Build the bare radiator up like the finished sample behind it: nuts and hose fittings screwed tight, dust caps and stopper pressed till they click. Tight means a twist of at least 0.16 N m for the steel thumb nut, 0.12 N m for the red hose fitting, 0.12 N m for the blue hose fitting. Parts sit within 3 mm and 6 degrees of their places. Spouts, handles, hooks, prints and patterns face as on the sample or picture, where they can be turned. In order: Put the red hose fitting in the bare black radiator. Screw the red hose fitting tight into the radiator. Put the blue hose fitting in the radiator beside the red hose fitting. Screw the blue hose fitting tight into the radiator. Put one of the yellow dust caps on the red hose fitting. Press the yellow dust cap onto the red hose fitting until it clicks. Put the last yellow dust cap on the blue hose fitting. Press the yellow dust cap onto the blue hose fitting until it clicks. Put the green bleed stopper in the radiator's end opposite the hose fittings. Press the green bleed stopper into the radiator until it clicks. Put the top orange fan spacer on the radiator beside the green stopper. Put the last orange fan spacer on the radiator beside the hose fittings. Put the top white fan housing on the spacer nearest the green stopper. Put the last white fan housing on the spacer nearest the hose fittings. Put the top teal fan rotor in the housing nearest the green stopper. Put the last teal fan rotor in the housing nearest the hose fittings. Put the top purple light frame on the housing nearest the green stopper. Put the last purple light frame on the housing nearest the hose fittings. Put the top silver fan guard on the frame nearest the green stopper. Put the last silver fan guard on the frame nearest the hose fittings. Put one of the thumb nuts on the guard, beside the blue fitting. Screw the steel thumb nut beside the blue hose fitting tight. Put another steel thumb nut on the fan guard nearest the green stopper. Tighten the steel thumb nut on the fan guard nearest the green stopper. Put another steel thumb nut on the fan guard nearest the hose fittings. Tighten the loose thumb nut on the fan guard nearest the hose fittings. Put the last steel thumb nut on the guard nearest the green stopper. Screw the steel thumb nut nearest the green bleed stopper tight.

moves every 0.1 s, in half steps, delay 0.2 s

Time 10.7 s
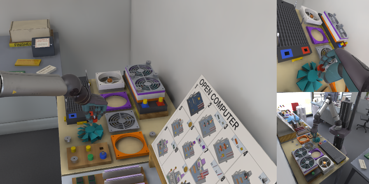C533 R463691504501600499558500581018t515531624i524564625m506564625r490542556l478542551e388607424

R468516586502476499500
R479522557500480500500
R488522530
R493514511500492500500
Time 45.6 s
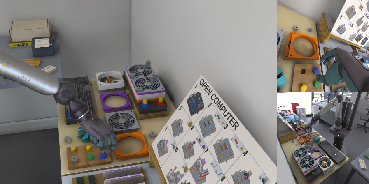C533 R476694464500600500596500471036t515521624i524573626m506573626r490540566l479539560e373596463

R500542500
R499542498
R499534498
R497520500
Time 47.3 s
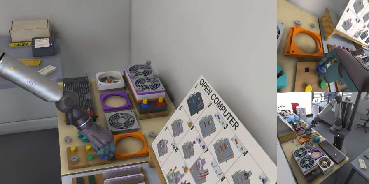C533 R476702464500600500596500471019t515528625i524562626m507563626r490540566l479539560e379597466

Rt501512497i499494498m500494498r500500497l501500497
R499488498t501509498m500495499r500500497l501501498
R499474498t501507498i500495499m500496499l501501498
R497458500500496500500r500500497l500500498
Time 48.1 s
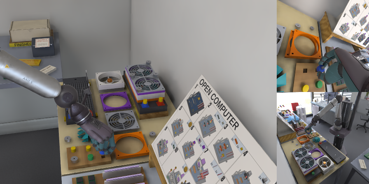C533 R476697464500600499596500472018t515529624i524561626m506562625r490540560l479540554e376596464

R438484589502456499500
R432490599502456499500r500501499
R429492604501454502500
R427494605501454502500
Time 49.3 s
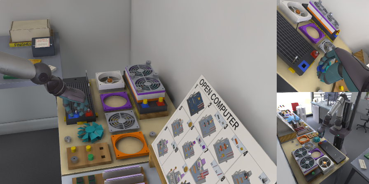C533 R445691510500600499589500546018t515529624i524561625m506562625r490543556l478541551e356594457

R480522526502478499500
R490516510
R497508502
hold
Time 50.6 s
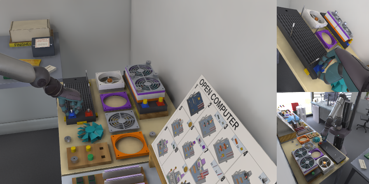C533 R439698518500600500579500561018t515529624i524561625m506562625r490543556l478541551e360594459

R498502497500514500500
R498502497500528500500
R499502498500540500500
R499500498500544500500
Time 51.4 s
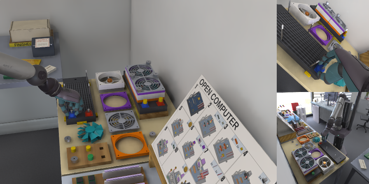C533 R439698518500600500592500540018t514530624i524561625m506563625r490543556l478541551e360594460

R500500497500598500500
R499498498499606498500
R499498498499584498500
R499498498499550498500
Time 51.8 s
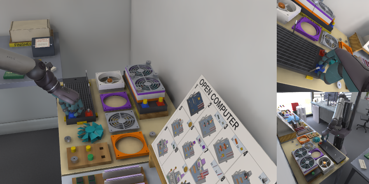C533 R439698518499600500600501498018t514530624i524562625m506563625r490543556l478541551e363594463

hold
hold
hold
hold
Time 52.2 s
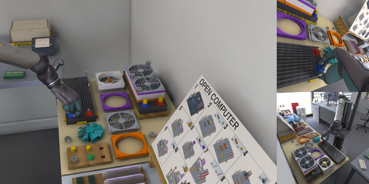C533 R439698518500600500593500462018t514530624i524562625m506563625r490543556l478541551e368595469

Rt501506499i499496499m500496499
R500498497501496502500t500501500i500499500m500499500
R500498497501480502500t500498500i500502500m500502500
R500498497500458500500t500496500i500504500m500504500
R498500497500426500500t500494500i500509500m500508500r500499502l500499502
R498498497500404500500t501494500m500506500
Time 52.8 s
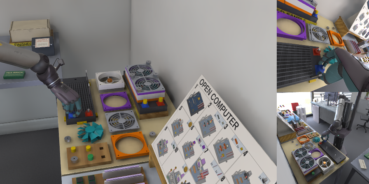C533 R439698518500600500594501465020t514528624i524563626m506564626r490543556l478541551e367595469

R498498497502406499500t501497500i500505500r500498506l501498505
R500498497502422499500r500499504
R500498497502436499500
R500498497502444499500r500500502l500500502
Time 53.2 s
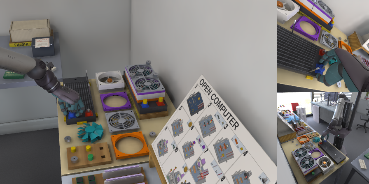C533 R439698518499600500600501509034t515522624i524571626m507571626r490541559l478540554e362594462

R500498497502446499500r500500502
R500498497502448499500l500500502
R500498497499450498500r500500502
R502498499499452498500r500500502l500500502
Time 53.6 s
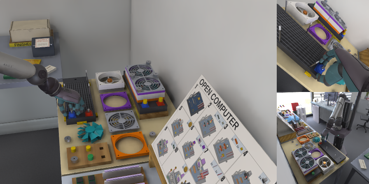C533 R439698518499600500591501542034t515522624i524571626m507571626r490541563l479539557e360594460

R502498499500452500500
R500498500500448500500r500500501e525502496
R500498500502434499500
R500498500502422499500
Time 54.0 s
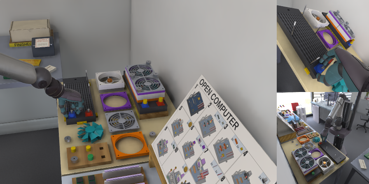C533 R439698518499600499576501565034t515522624i524571626m507571626r490541565l478539559e361594460

R500498500503408500500
R501498502503394500500e584514487
R500498500503402500500
R500498497502432499500
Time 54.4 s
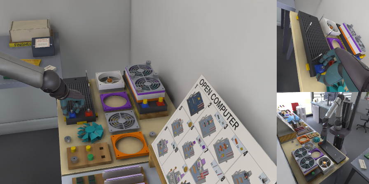C533 R439698518499600499550502587034t515522624i524571626m506571626r490541566l478539560e368595459

R499498496502466499500
hold
hold
hold
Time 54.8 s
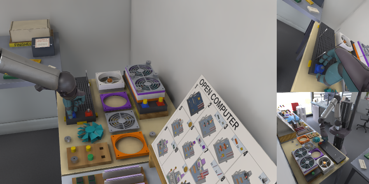C533 R440698518500600499502501600034t515522624i524571626m506571626r490541566l478539560e378597457

Rt500504501i500494500m500495500
R499498498500506500500t500511501i500487500m500487500
R499498498500526500500t500511500i499487500m500487500
R499498498500550500500t500506500i499493500m500494500
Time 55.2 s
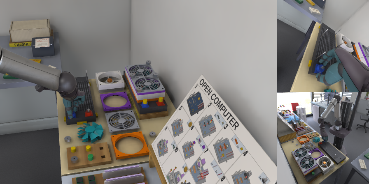C533 R439698518500600500501500600029t515524625i524568626m506569626r490541566l478539560e378597457

R499500498500580500500t501504498m500498498
R498500497500598500500t502509497i499496498m499496497r500500499l501500499
R498500497502592499500t502513496i499494497m499494497r500500497l501500497
R498498497502576499500t502514496i499493497
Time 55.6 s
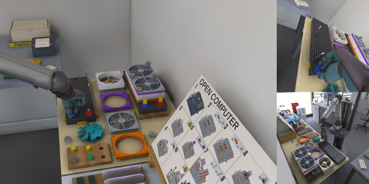C533 R439698518499600499524501597019t514528625i524562627m507562626r490541566l478539560e373596458

R499498498502562499500t502512497r500500497l501500497
R499498498499554498500m500493497r500500497l501500497
R499498498500552500500
R499498498500550500500r500500497l500500498
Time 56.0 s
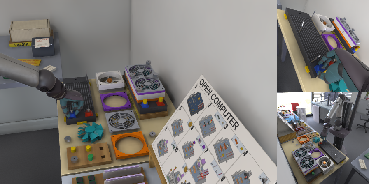C533 R439698518499600500565501576017t514530624i525562626m506562626r490541563l479539557e363594459

R499498498502550499500r499500497l500500498
R499498498502548499500
R499498498502548499500
R499498498500550500500t503512497r500501498l500501499
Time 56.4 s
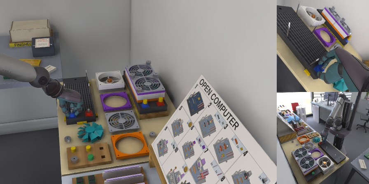C533 R439698518499600500586501551017t514530624i525562626m506562625r490540559l479539553e360594459

R499498498500562500500
R500498500500576500500
R500498500499588498500i498492498r500501499l500501499e530502535
R500498500499602498500
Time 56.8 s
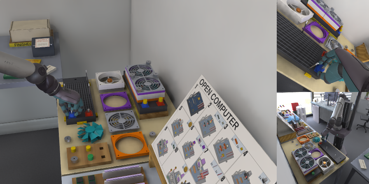C533 R439698518499600501597501524017t514530624i525562626m506562625r490541557l479540552e361594460

R500498500499598498500
R499498498499572498500r500502499l500501499
hold
R499498498
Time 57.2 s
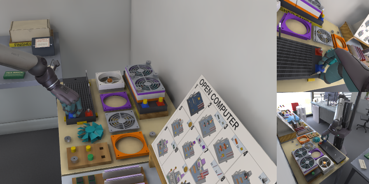C533 R439698518500600501596500472017t514529624i524561626m506562625r490542556l478541551e366595466

hold
hold
Rt503510497i499494498m500495498
R499498498500496500500t501504499i499497499m500498499
R499498498500478500500t500499500i500501500m500501500
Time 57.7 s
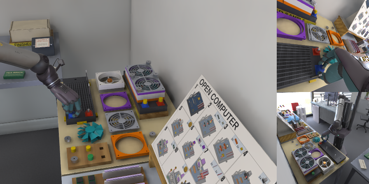C533 R439698518500600500592500461017t514529624i524561626m506562625r490543555l478542550e368596469

R499498498500458500500t500497500i500503500m500503500
R499498498501426502500t500496500i500505500m500505500
R499498498500406500500t501492500i500510500m500508500r500498504l500499503
R499498496500408500500t501496500i500507500m500506500
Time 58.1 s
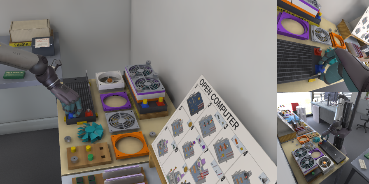C533 R439698518500600500596500471021t514528624i524563626m506564626r490543555l478542550e367595467

R498498497502422499500r500498507l501498506
R500498497502436499500r500500504l501499503
R500498497502444499500r500500504l501498503
R500498497500448500500i499499500l501499503
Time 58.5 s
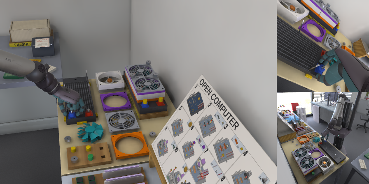C533 R439698518499600500597501524034t514522624i524571626m506571625r490541561l478540555e361594461

R500498497500450500500r500500502
R500498497499450498500r500500502l500500502
R502498499500452497500
R502498499502452499500r500499501l500500501
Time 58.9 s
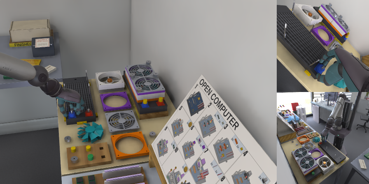C533 R439698518499600500586501551034t514522624i523571626m506571625r490541564l479539558e360594459

R500498500502450499500
R500498500500440500500e532502493
R500498500502428499500
R502498499503414500500
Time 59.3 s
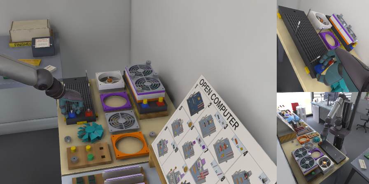C533 R439698518499600500572501569034t514522624i523570626m506571625r490541566l479539559e362594459

R500498500503398500500
R500498500503396500500
R500498497502422499500
R500498497
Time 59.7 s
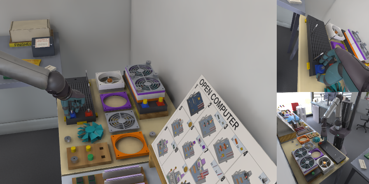C533 R439698518499600499527501596034t514522624i523570626m506571625r490540566l479539559e370595458

hold
hold
hold
Rt501501500i500497500m500498500
